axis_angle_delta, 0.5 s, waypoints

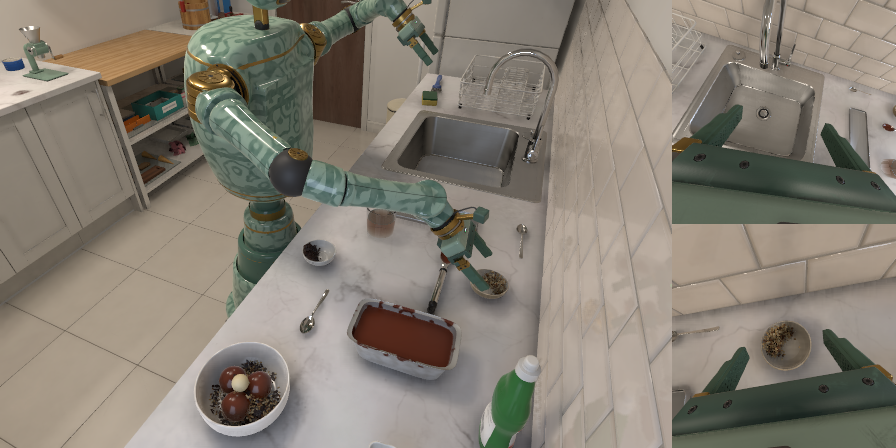R 724 -229 69, 71 4 -70, 7 -100 1, 103. L 417 381 330, 71 6 -70, 8 -100 0, 110. Base. Camera 687 -973 716, -31 72 -62, 91 40 0

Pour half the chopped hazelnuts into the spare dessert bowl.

right position: -7.8 -0.1 6.9; rotation: 0.02 0.94 -0.34 0.3; gripper: 10.6
left position: 0.0 0.0 0.0
base: 0.0 0.0 0.0
